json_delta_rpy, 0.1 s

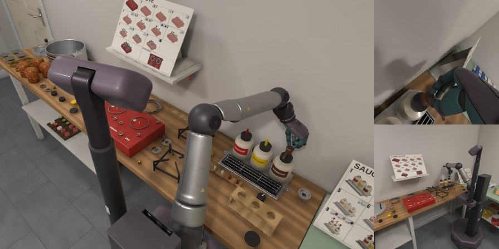R 628 -100 214, 0 0 -100, 32 -95 0, 4, tips 15 38 124, 24 56 125, 6 57 125, -10 40 66, -21 39 60. Base. Camera -252 -216 942, 61 46 -65, 64 -77 5

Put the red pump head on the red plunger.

{"arm": {"position": {"x": -8.9, "y": 9.3, "z": 2.3}, "rotation": {"roll": 0.0, "pitch": 0.0, "yaw": -0.5}, "grip": 0.44, "thumb": {"thumb_x": 0.0, "thumb_y": -4.5, "thumb_z": -0.1}, "index": {"index_x": 0.0, "index_y": 4.5, "index_z": 0.0}, "middle": {"middle_x": 0.0, "middle_y": 4.5, "middle_z": 0.0}}}
